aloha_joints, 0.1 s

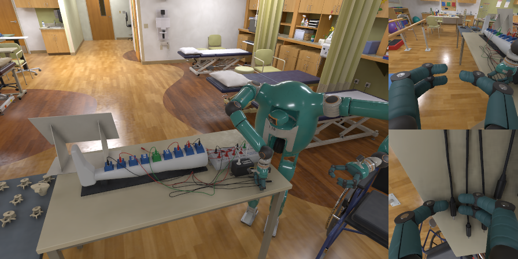R joints 97 25 -105 81 -85 57 40, 453 -3 -1, -1 2 -100, -82 -57 0, 16, tips 0 -17 129, 12 16 130, -12 16 130. L joints 76 100 -91 109 -141 -23 -42, 524 310 252, 69 -67 -28, -70 -72 -1, 19, tips 0 19 130, 12 -17 130, -12 -17 130. Torso joints 476. Base. Camera 1488 156 912, -76 -44 -49, -51 86 2
[1.322, 1.740, -1.591, 1.902, -2.466, -0.399, -0.736, 0.15, 0.000, 0.019, 0.130, 0.012, -0.017, 0.130, -0.012, -0.017, 0.130, 1.691, 0.442, -1.829, 1.418, -1.484, 1.003, 0.693, 0.12, 0.000, -0.017, 0.129, 0.012, 0.016, 0.130, -0.012, 0.016, 0.130, 0.476, 0.000, 0.000, 0.000]

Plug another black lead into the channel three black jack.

[1.324, 1.742, -1.591, 1.903, -2.468, -0.399, -0.734, 0.15, 0.000, 0.019, 0.130, 0.012, -0.018, 0.131, -0.012, -0.017, 0.131, 1.692, 0.444, -1.831, 1.422, -1.487, 1.001, 0.696, 0.07, 0.000, -0.013, 0.129, 0.012, 0.013, 0.131, -0.012, 0.011, 0.130, 0.476, 0.000, 0.000, 0.000]
